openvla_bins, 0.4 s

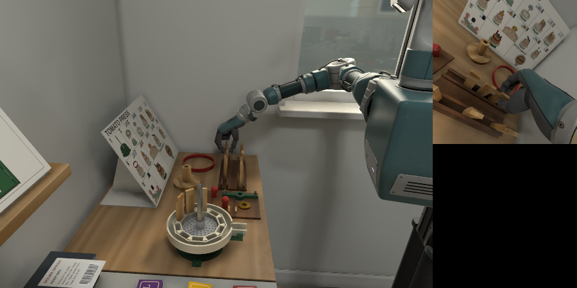R 43 19 1204, -2 91 42, -100 -4 4, 16, tips 15 32 125, 24 62 125, 7 62 125, -10 40 66, -22 39 60. Base. Camera 609, 2 -91 -42

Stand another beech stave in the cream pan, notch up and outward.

128 127 128 128 128 128 0 128 130 128 128 127 128 128 127 128 128 128 128 128 128 128 128 128 128
